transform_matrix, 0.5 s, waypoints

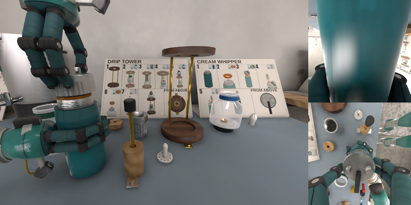R 441 97 211, 0 -1 -100, -100 3 -1, 65, tips 0 -44 145, 12 38 146, -12 39 146. L 459 61 100, 37 -93 -1, 93 37 1, 32, tips 0 27 144, 12 -22 144, -12 -22 144. Base. Head -10 17. Camera 195 -16 229, 94 -17 -30, -17 -98 0
right matrix: -0.030 -1.000 0.005 0.441 -0.999 0.030 -0.012 0.097 0.012 -0.005 -1.000 0.211; gripper: 0.065; thumb: 0.000 -0.044 0.145; index: 0.012 0.038 0.146; middle: -0.012 0.039 0.146
left matrix: 0.001 0.929 0.371 0.459 0.013 0.371 -0.928 0.061 -1.000 0.006 -0.012 0.100; gripper: 0.032; thumb: 0.000 0.027 0.144; index: 0.012 -0.022 0.144; middle: -0.012 -0.022 0.144
base: 0.000 0.000 0.000
head: -0.176 0.301

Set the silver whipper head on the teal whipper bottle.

right matrix: -0.022 -1.000 0.005 0.440 -1.000 0.021 -0.011 0.097 0.011 -0.005 -1.000 0.203; gripper: 0.050; thumb: 0.000 -0.018 0.140; index: 0.012 0.016 0.142; middle: -0.012 0.016 0.142
left matrix: 0.000 0.929 0.371 0.459 0.014 0.371 -0.928 0.061 -1.000 0.005 -0.013 0.100; gripper: 0.017; thumb: 0.000 0.004 0.136; index: 0.012 -0.015 0.143; middle: -0.012 -0.012 0.143
head: -0.177 0.301
